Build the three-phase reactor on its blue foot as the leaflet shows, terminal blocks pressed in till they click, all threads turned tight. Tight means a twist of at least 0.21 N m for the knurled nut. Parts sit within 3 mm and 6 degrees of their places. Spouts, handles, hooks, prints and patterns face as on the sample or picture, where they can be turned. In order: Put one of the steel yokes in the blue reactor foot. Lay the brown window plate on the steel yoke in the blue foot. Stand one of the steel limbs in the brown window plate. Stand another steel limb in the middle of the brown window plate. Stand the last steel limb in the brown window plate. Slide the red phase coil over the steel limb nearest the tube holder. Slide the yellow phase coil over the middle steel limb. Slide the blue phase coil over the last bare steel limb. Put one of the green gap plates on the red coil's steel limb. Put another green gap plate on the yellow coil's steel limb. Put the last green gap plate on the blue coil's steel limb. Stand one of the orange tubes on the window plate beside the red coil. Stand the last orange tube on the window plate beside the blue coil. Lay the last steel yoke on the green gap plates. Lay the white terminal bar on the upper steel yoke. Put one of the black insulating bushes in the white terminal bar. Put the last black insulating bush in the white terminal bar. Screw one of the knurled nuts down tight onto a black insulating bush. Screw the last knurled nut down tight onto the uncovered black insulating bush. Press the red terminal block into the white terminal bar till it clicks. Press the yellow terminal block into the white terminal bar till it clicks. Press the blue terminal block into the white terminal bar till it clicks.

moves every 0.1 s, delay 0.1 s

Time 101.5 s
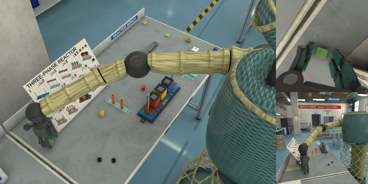C550 R389804426500600499520501598052e498712465

R501503499
hold
R500500501
hold
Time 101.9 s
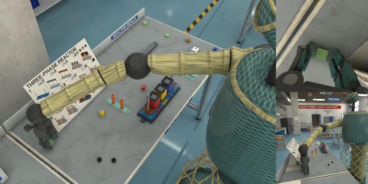C550 R390805426500600499521501598052e498712465

R500500499500500500463
hold
hold
hold
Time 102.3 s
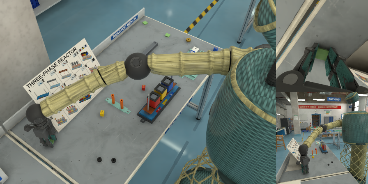C550 R390805426500600499521501598030e498712464

hold
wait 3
R501487501500498500500
R502473501500496500500
R505459503500494500500
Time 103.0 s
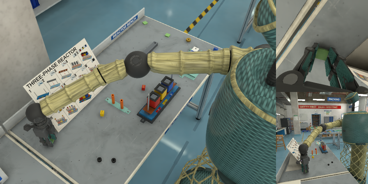C550 R390800426500600500518500598030e498708467

R511452504500491500500
R519451508500490499500e507457539
R528456512499490499500e511458547
R537465516499489499500e516459552
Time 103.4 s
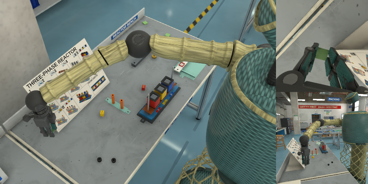C550 R398780430499600500504500600030e501689483

R545474519499489499500e519464554
R549482520500489499500e522469552
R550487520500489498500e523474547
R551488521500489498500e525476545
